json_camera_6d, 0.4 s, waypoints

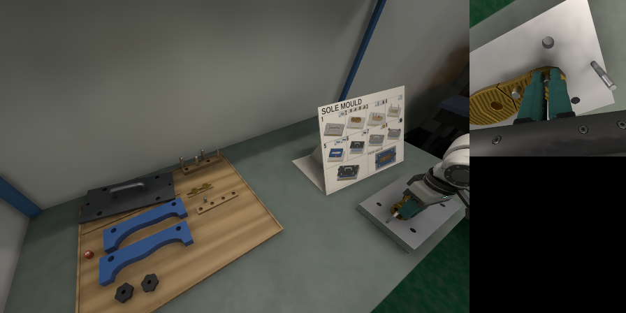R 499 161 539, 0 74 67, -97 16 -17, 10. Base. Head -35 42. Camera 538, 0 -74 -67
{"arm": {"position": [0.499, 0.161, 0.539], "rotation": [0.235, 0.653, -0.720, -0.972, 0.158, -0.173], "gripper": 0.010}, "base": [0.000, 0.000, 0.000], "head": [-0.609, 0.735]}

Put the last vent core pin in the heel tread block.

{"arm": {"position": [0.498, 0.158, 0.536], "rotation": [0.235, 0.653, -0.720, -0.972, 0.159, -0.173], "gripper": 0.027}, "base": [0.000, 0.000, 0.000], "head": [-0.607, 0.735]}
